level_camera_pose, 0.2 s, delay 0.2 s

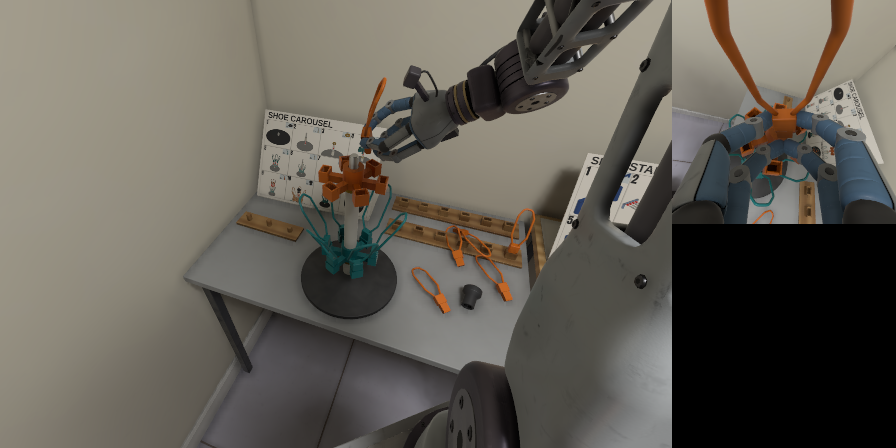R 71 297 526, -73 59 36, 21 -31 93, 20, tips 19 -17 146, 18 19 146, -18 4 145, -18 -5 145. Base. Head -19 44. Camera 698, 0 69 72, 100 0 0
R518574381427559536521469593020t500500500i500500500m500500500r500500500 B500500500 E500500

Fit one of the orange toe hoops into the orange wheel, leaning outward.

R527584381417550526526495596005t500521490i500469485m500472482r500528482
